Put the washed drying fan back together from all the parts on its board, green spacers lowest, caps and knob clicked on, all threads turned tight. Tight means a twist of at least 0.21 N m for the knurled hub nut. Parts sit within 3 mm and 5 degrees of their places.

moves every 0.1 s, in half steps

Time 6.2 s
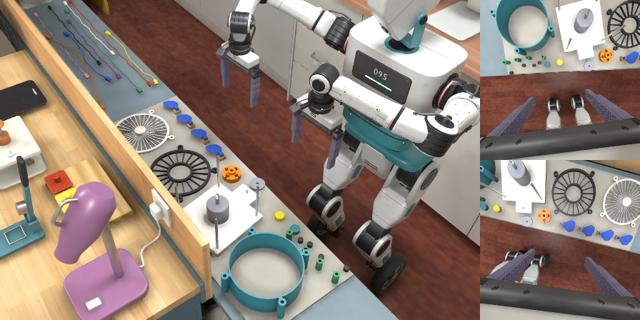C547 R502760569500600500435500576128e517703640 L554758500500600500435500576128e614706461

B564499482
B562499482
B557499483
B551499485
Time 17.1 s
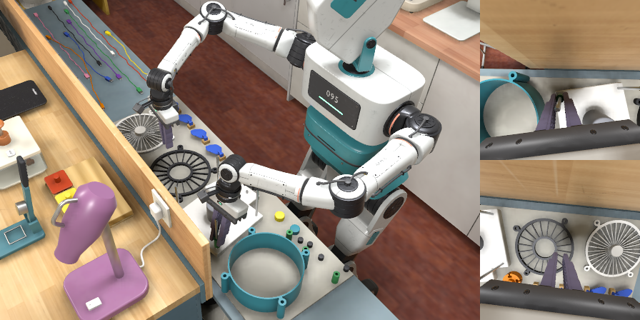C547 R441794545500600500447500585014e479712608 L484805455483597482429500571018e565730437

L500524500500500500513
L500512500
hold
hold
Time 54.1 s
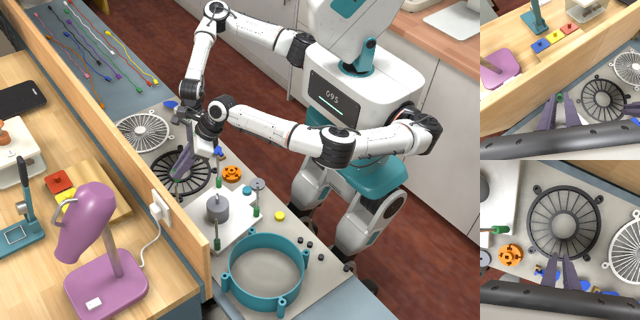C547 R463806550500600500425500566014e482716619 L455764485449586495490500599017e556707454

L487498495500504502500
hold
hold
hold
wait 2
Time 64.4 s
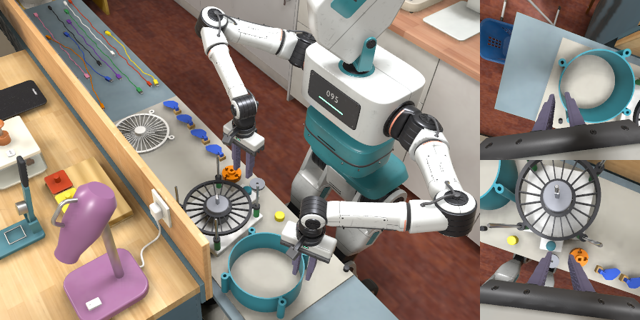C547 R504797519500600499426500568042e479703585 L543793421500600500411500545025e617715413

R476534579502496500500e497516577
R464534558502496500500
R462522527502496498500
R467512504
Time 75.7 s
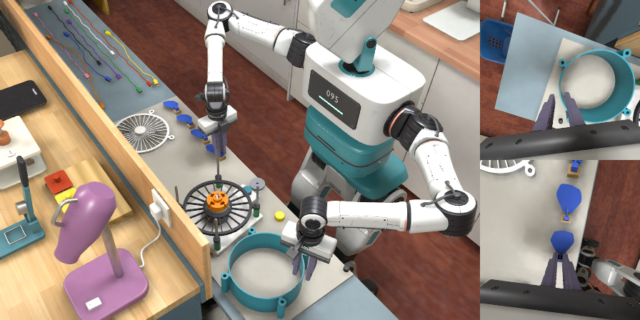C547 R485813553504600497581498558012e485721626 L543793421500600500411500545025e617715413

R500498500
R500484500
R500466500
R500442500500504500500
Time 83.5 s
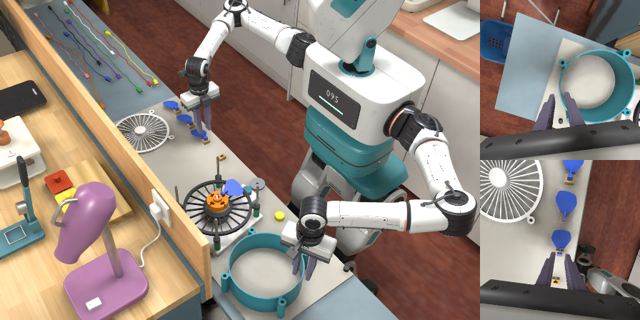C547 R470804574505600497582498557024e499726644 L543793421500600500411500545025e617715413

R500524498
R500530500502498500500
R500530500
R500528500
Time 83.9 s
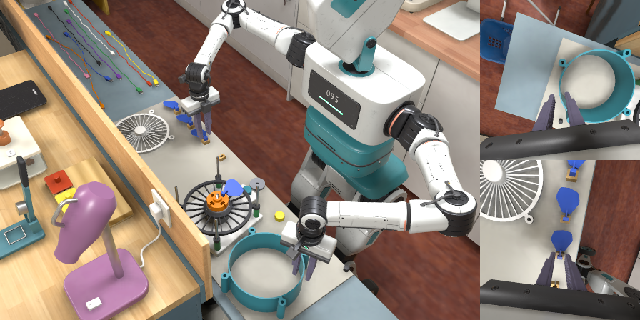C547 R470810574505600498581497558024e497726642 L543793421500600500411500545025e617715413

R500522500
R502512500
hold
R500500500
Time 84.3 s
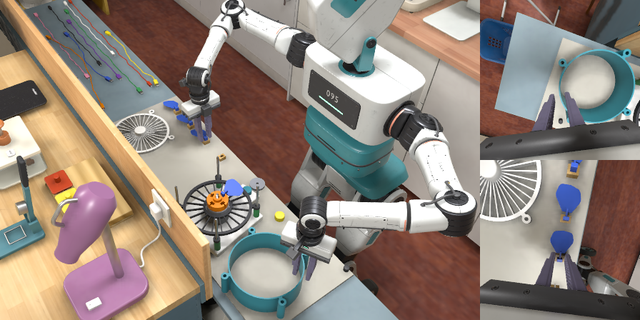C547 R470813574505600498582497558024e497727642 L543793421500600500411500545025e617715413

R500500500500500500476
hold
hold
hold
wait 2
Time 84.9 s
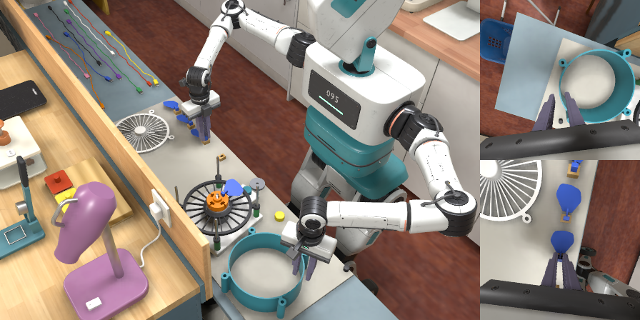C547 R470813574505600498581497558012e497727641 L543793421500600500411500545025e617715413

R500498502
R500486502
R498466498
R502446482500498502500
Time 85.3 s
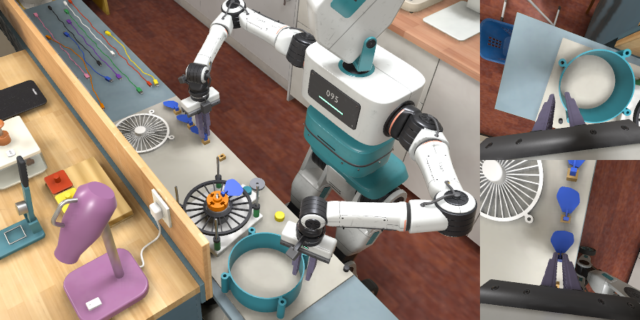C547 R470809574505600498582497558012e497727642 L543793421500600500411500545025e617715413

R503434462500496502500
R505430442502496500500
R508432426502496500500e458458445
R510434416500494500500
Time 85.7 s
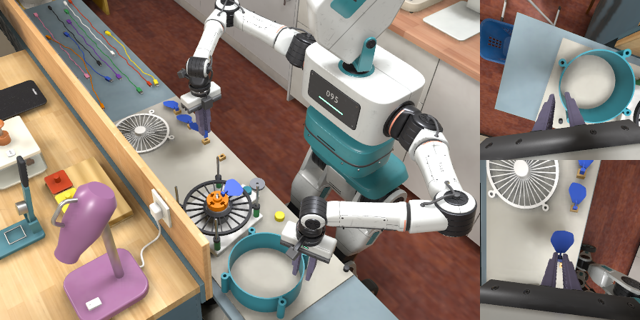C547 R472793559503600499579498561012e491721634 L543793421500600500411500545025e617715413

R511436414500494500500
R509442412500496502500
R509446410500496502500
R510448408498494502500
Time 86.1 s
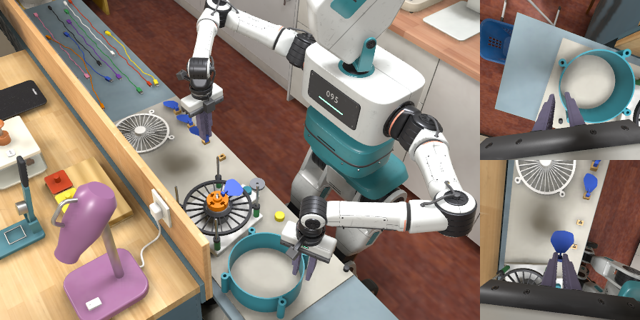C547 R474781542503600500577498563012e483711617 L543793421500600500411500545025e617715413

R510452406498494502500e482458413
R510456406e487462410
R511460404500496502500e492470407
R511468402500494502500e498474404
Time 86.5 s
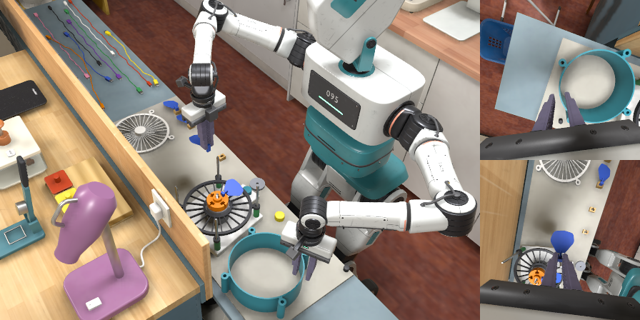C547 R477770518502600500575499567012e480703596 L543793421500600500411500545025e617715413

R512474398500494502500e505478401
R510488398500496502500e509488400
R509506400498496502500
R508534418498494502500
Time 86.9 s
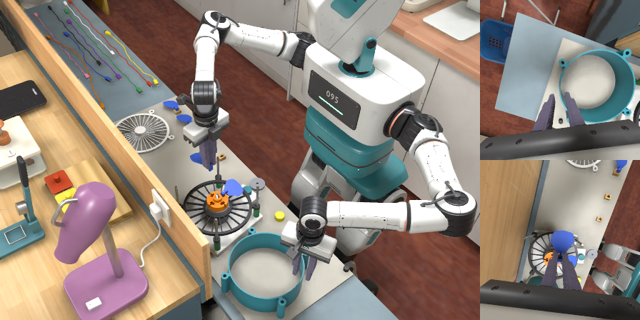C547 R479769496501600500572499569012e481700573 L543793421500600500411500545025e617715413

R506556440
R502558468500498502500
R500544488498498502500
R498522498
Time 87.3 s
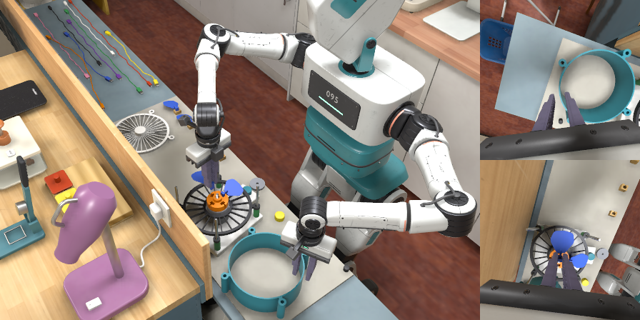C547 R480780490500600500571500571012e482706565 L543793421500600500411500545025e617715413

hold
R500500502
hold
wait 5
R500516500500498498500
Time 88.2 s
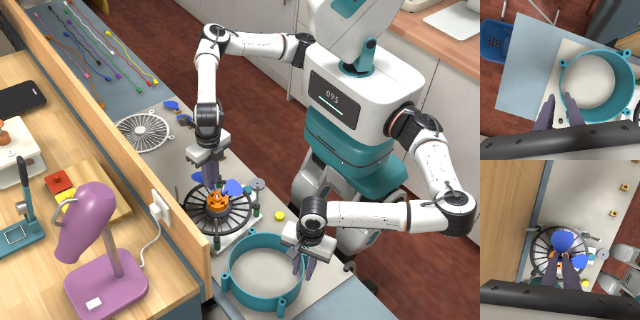C547 R480780490500600500571500571012e481706565 L543793421500600500411500545025e617715413

R500530500499496496500
R500530500496496497500
R500524500
R502524500
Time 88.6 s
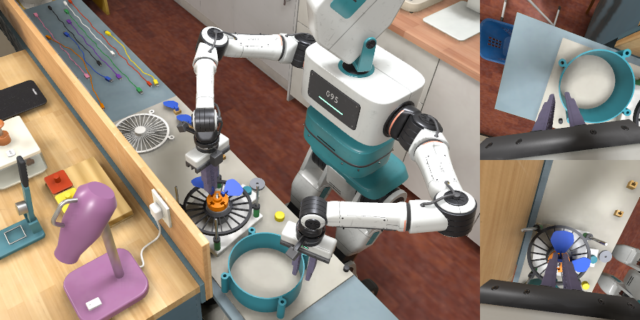C547 R480786490502600498569500573012e480709566 L543793421500600500411500545025e617715413

R500522500
R500520500
R500520500
R500514500
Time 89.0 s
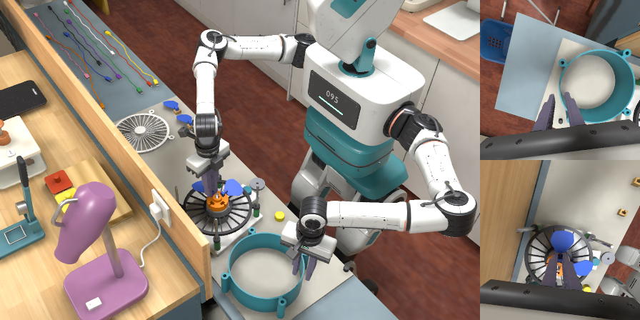C547 R480791490502600498569500573012e480712566 L543793421500600500411500545025e617715413

hold
hold
R500500500500500498510
R500500500500500498508
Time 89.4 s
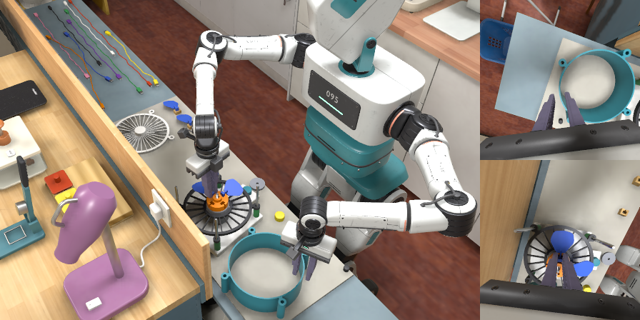C547 R480792490503600498569499573012e480712565 L543793421500600500411500545025e617715413

hold
hold
hold
hold
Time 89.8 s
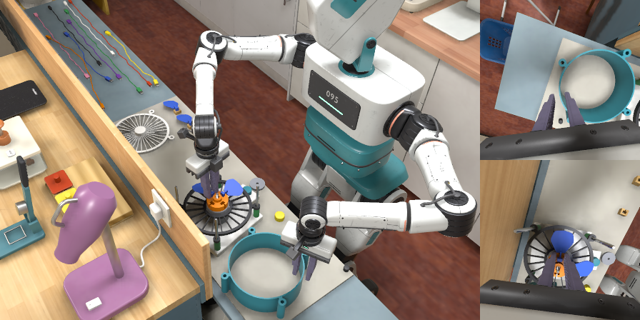C547 R480792490503600498569499573020e480712565 L543793421500600500411500545025e617715413

R500490500
R500474500
R498454512500502500504e504470513
R492436531500504500500
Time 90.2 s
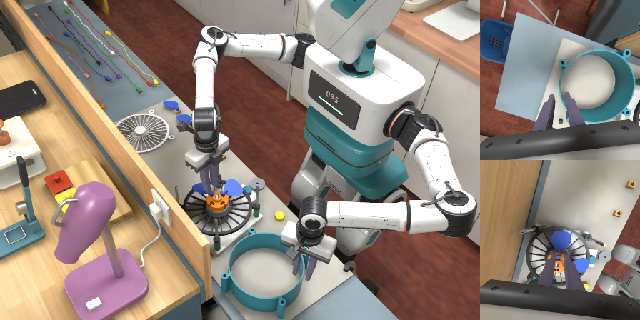C547 R480786491503600498569499572020e480709567 L543793421500600500411500545025e617715413

R487438557500504500500
R482456580500504500500
R477476595500506498500
R476492601500506498500
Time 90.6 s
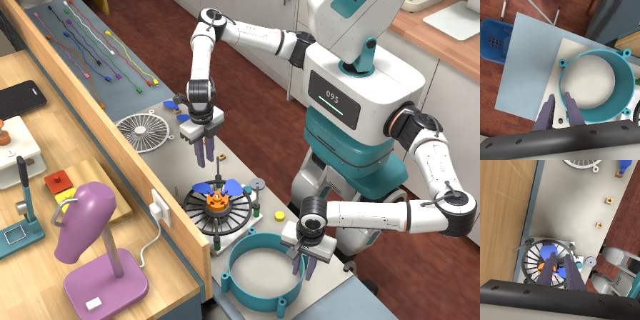C547 R475776510503600497572500569024e479704584 L543793421500600500411500545025e617715413

R478504604502504498500
R476510601502504498500
R476516599502506498500e513514592
R476522599502506498500
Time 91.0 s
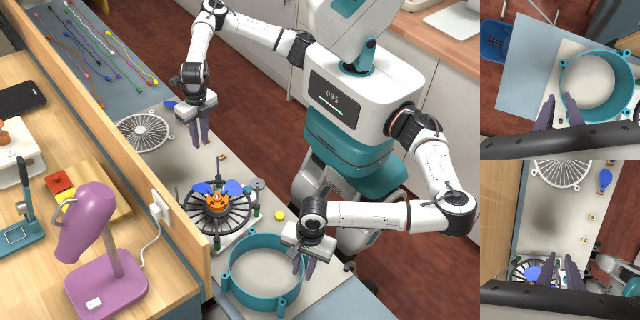C547 R470778533503600497575499566024e480708606 L543793421500600500411500545025e617715413

R476524599502506500500
R478528600
R477530597500504498500
R477532597500506498500
